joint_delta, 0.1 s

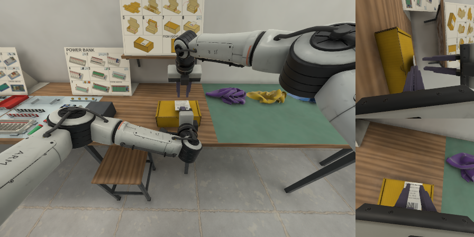R joints 108 0 -114 49 -78 68 47, 678 -26 131, 40 0 -92, 1 -100 0, 32. L joints 79 6 -107 98 0 -94 17, 598 -24 95, 98 4 -21, 21 1 98, 0. Torso joints 297. Base. Head 0 43. Camera 153 0 451, 73 0 -68, 0 -100 0

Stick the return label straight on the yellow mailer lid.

R474497486509479466521500 L498501499499498502501499
